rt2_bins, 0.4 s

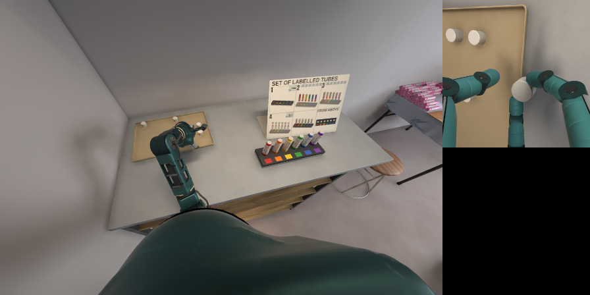R 561 -25 93, 36 -21 -91, -77 47 -42, 34, tips 0 -31 153, 20 11 155, -19 11 155. Base. Head -18 53. Camera 100 -23 641, 56 -19 -80, -32 -95 0

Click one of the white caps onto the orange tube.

0 104 58 144 127 128 87 221 128 128 128 128 128 128 128 128 128 128 128 128 128 128
